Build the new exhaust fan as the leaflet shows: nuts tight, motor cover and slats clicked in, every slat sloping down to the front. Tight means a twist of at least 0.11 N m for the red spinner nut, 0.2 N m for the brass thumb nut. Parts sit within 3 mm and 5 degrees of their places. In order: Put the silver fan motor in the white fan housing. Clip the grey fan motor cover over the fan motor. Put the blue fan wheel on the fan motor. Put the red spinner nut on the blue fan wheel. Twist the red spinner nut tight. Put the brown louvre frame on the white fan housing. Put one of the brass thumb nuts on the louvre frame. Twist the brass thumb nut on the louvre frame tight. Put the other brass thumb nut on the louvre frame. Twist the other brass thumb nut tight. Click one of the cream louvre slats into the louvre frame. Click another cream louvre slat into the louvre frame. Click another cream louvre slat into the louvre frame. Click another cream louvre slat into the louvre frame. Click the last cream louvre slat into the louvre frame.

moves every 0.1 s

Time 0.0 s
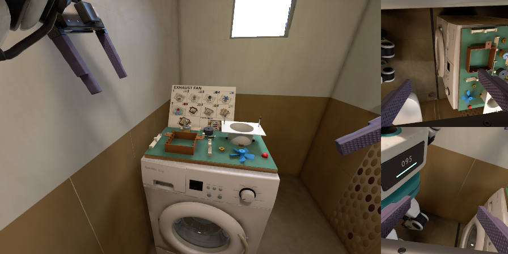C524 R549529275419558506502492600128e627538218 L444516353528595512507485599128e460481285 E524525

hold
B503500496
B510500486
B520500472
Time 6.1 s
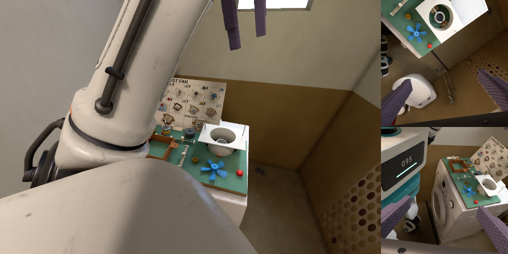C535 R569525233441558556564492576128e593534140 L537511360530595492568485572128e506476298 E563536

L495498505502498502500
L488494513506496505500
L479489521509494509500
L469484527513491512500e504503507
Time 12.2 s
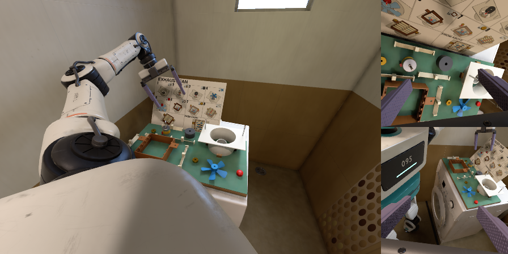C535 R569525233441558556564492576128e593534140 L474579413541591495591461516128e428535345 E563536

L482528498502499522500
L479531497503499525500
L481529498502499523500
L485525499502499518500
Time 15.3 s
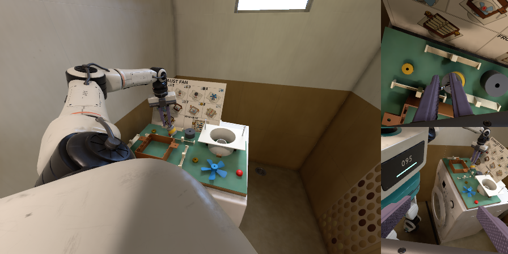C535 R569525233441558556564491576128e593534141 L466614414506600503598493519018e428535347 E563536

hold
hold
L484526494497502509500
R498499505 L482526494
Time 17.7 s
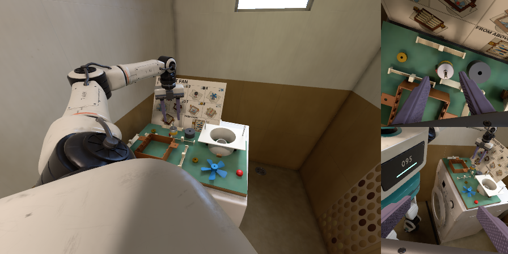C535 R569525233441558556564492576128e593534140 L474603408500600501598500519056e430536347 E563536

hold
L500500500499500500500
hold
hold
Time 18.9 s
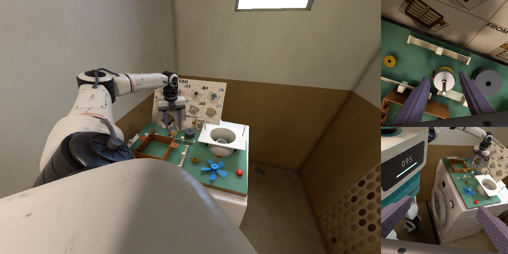C535 R569525233441558556564492576128e593534140 L474619409500600500598500521056e433539348 E563536

L500505500
hold
hold
L500500500500500500460
L500500500500500500460
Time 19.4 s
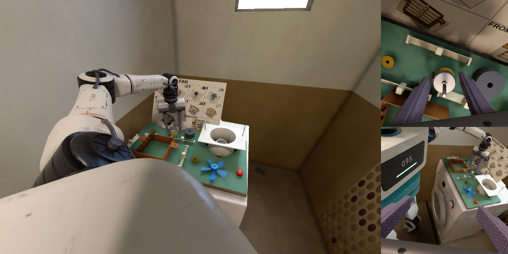C535 R569525233441558556564492576128e593534140 L474620409500600500598500521056e433539348 E563536

L500500500500500500460
hold
L500500500500500500460
L501500500
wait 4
L501496500
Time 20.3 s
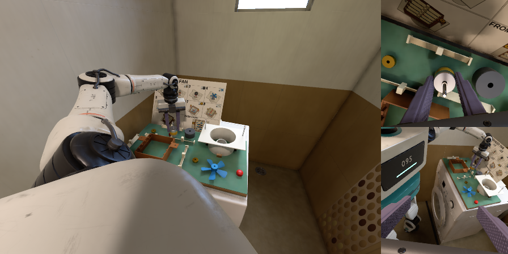C535 R569525233441558556564492576128e593534140 L474620409499600500598501521041e433539348 E563536

L501491500
L500478500501499500500
L502466500502497499500
L508456498504490498500
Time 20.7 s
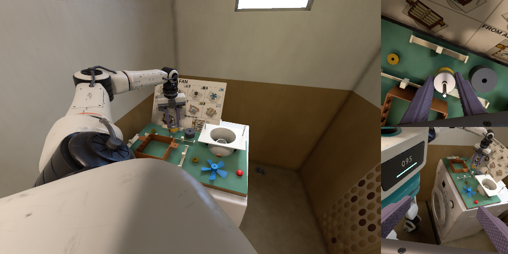C535 R569525233441558556564492576128e593534140 L475612409500600501597499523041e431537347 E563536

L516453496507482496500e488492494
L526453494511471493500
L534454492512463490500
L538455490511459487500
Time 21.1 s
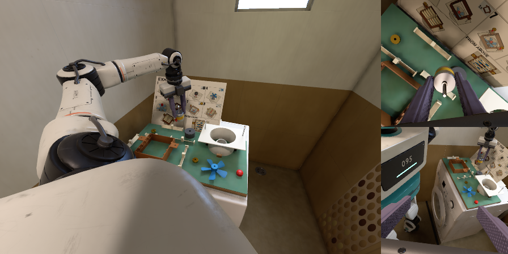C535 R569525233441558556564492576128e593534140 L486592406506598518580485558041e426533344 E563536

L539458489510458485500
L539470488506458484500
L539482487501458484500
L539493487497458484500
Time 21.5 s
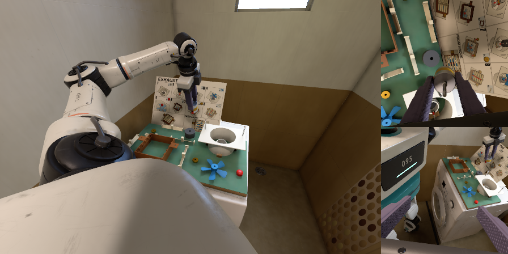C535 R569525233441558556564492576128e593534140 L502578401511594533525466591041e431536347 E563536

L539499486495458485500
L538505484491458488500
L537512483487458490500
L537525482484458493500e547519509
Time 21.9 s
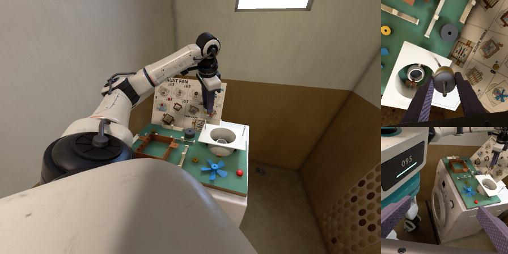C535 R569525233441558556564492576128e593534140 L519581395509596526460479589041e449546353 E563536

L537536482483458495500
L533542483484461498500
L528544485486467501500
L519542489490477502500
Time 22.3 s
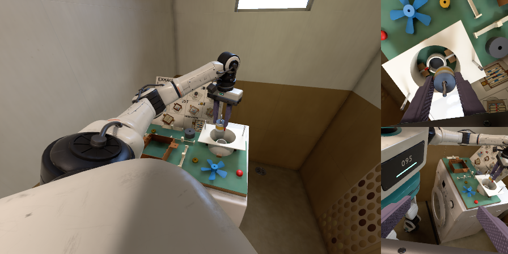C535 R569525233441558556564492576128e593534140 L533599387502600505416499555041e467554354 E563536

L511536493495487501500
L504524498498494500500
L501512500
L500504500
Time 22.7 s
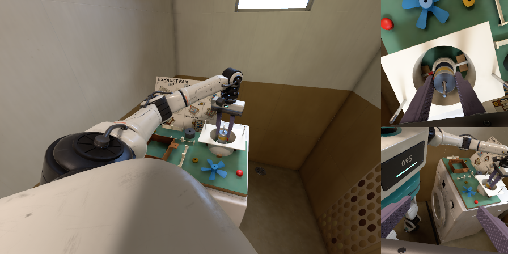C535 R569525233441558556564492576128e593534140 L536610386501600499410501544041e470558353 E563536

hold
hold
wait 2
L499498500
L499498499
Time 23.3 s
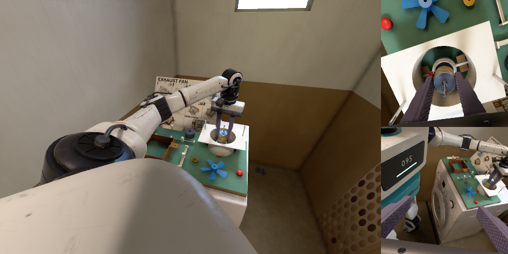C535 R569525233441558556564492576128e593534140 L536610386501600499410501544041e470559353 E563536

hold
hold
hold
L500499499
L500500498
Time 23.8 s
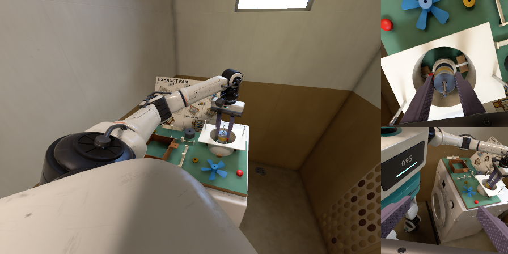C535 R569525233441558556564492576128e593534140 L536610385501600499410501544041e470559353 E563536

L499500498501500501500
L499500498
hold
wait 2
L500500500
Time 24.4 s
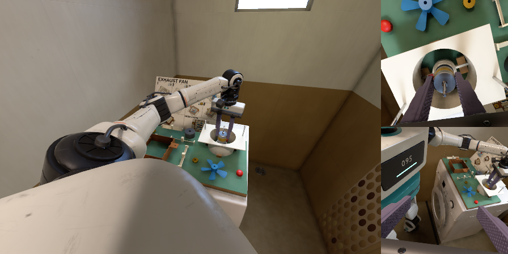C535 R569525233441558556564492576128e593534140 L536611385500600500410500544041e470559353 E563536

L500502499
L499503499
L499503500
L499504500
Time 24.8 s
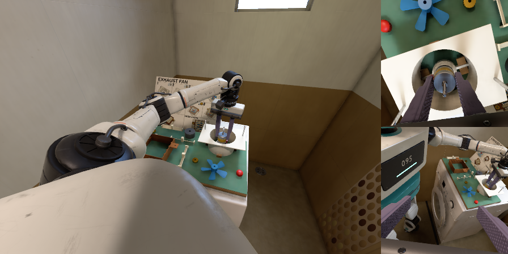C535 R569525233441558556564492576128e593534140 L536612385500600500410500544041e469559353 E563536

L500505500
L500508500
L500510499
L500512499
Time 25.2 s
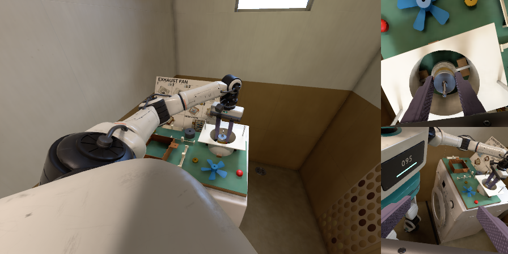C535 R569525233441558556564492576128e593534140 L536616385500600500410500544041e469560353 E563536

L500511500
L500508500
L500504500
L500502500
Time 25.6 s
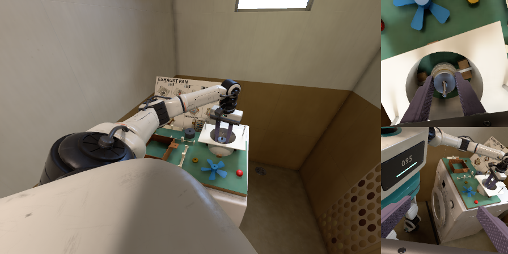C535 R569525233441558556564492576128e593534140 L536620385500600500410500544041e468561352 E563536

hold
hold
L500502500500500500515
hold
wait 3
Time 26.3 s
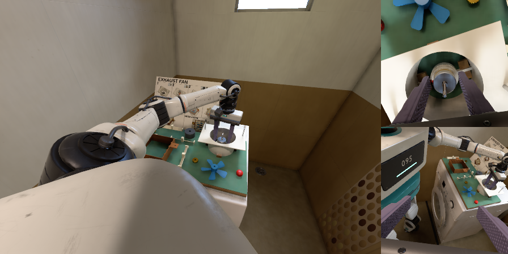C535 R569525233441558556564492576128e593534140 L536620385500600500410500544056e468562352 E563536

hold
hold
hold
L500497500
L500492500500501500517
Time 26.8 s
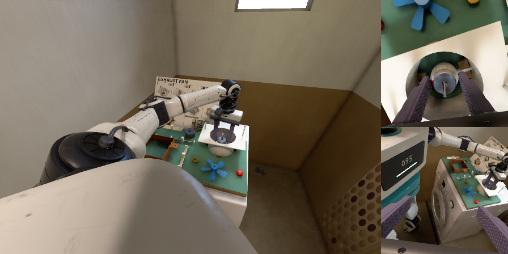C535 R569525233441558556564492576128e593534140 L536619385500600500410500544056e468561352 E563536

L500481500
L499471501501502499500
L495463505505509498500
L490459509510516497500
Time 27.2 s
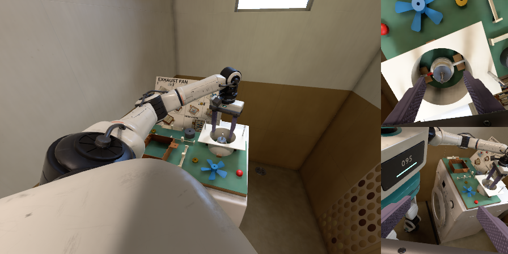C535 R569525233441558556564492576128e593534140 L534606386502600506415499553073e467558353 E563536

L485457514513525497500
L480459518516533499500
L477467519517538501500
L476477519516539504500
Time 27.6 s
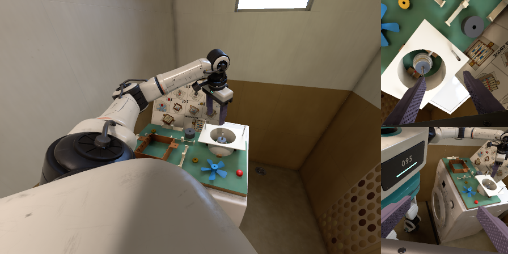C535 R569525233441558556564492576128e593534140 L525590394511596526451482585073e452549354 E563536

L476487518513539507500
L476495517510539510500
L475500516507539513500
L474502515503539514500
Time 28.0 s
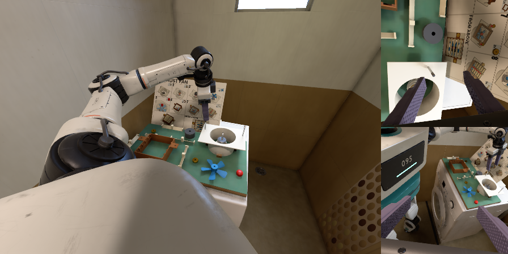C535 R569525233441558556564492576128e593534140 L515588401514594532510467594073e439542351 E563536

L473504514498539515500
L473508512494539515500
L474519511490539514500
L475531510488538513500
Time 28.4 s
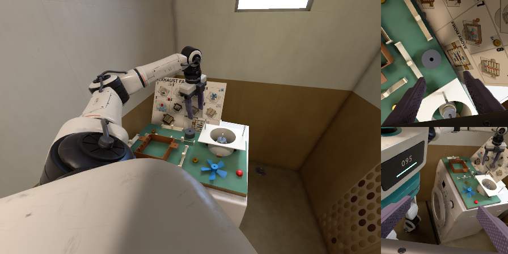C535 R569525233441558556564492576128e593534140 L503594406508599514566484573073e439542351 E563536

L479539507489531510500
L484541504490523507500
L491539502494514505500
L496534501497506503500
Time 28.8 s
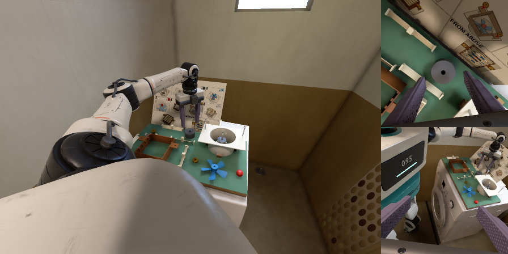C535 R569525233441558556564492576128e593534140 L497611408500600500586500551073e446548352 E563536

L499522500
L500511500
L500504500
hold
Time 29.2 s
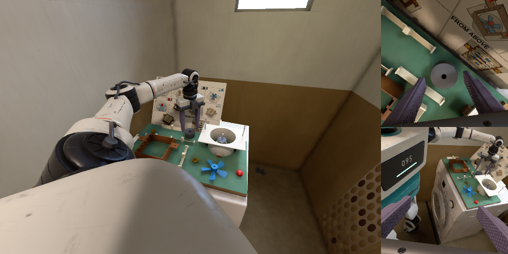C535 R569525233441558556564492576128e593534140 L497616408500600499586500551073e447550352 E563536

hold
L500503500
L499508500
L499517500501500500500
L500523500
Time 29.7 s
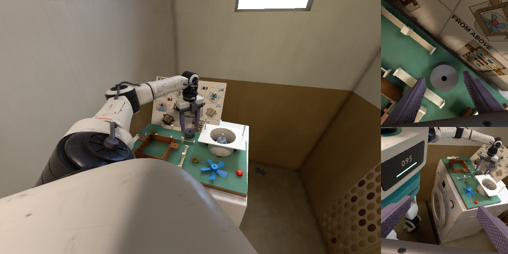C535 R569525233441558556564492576128e593534140 L497620408500600500586500551073e446550352 E563536

L500519500
L500512500
L500505500
hold
